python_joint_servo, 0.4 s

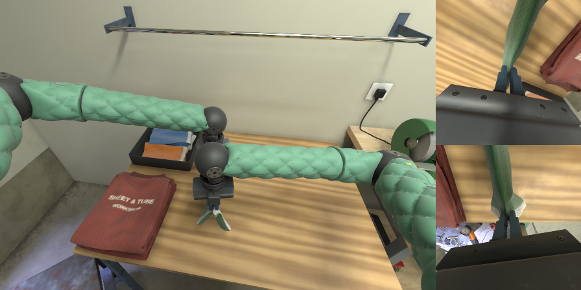R joints 65 30 -82 132 69 -101 94, 489 13 977, 1 0 -100, 7 -100 0, 8. L joints 91 32 -105 115 83 -76 -92, 653 16 978, 2 0 -100, -7 100 0, 8. Torso joints 766. Base. Head 0 41. Camera 149 -1 1532, 75 0 -66, 0 -100 0
right.servo_j([1.126, 0.519, -1.431, 2.297, 1.200, -1.762, 1.645])
right.gripper.move(0.008)
left.servo_j([1.587, 0.551, -1.835, 2.006, 1.445, -1.327, -1.601])
left.gripper.move(0.008)
torso.move(0.766)
base.move(0.000, 0.000, 0.000)
head.move(0.002, 0.716)

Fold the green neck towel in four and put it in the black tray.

right.servo_j([1.192, 0.501, -1.413, 2.225, 1.251, -1.752, 1.389])
right.gripper.move(0.006)
left.servo_j([1.620, 0.636, -1.824, 1.983, 1.468, -1.340, -1.500])
left.gripper.move(0.005)
torso.move(0.765)
head.move(0.005, 0.717)
